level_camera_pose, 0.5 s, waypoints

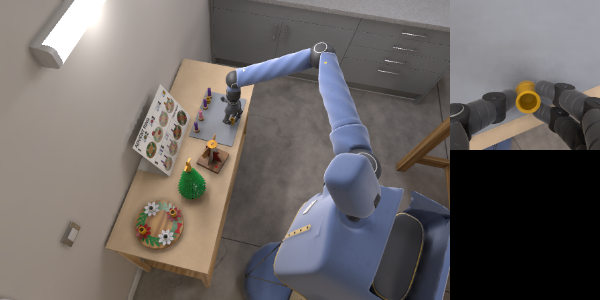R 60 1522 1057, 0 100 1, 69 0 73, 18, tips 0 -20 176, 15 21 177, -15 20 178. Base. Camera 1576, 1 87 49, 100 -1 0
R515880514500600501569500573018t500500500i500500500m500500500 B500500500

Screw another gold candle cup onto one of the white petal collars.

R490865505490599511558497582003t500507497i500494498m500493498
